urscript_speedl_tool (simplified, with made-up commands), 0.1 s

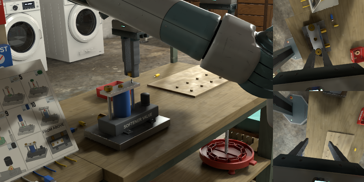R 289 298 1412, 0 100 0, -73 0 68, 90. L -30 340 1178, 0 100 0, -63 0 78, 27. Base. Camera 538, -1 32 95, 100 4 0

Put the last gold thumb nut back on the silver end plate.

right: speedl(in_tool([0.000, 0.000, 0.000, 0.00, 0.00, 0.00]), a=5)
right: rq_move(75)
left: speedl(in_tool([0.001, 0.000, 0.032, 0.03, -0.04, 0.00]), a=5)
left: rq_move(253)
set_base([0.000, 0.000, 0.00])
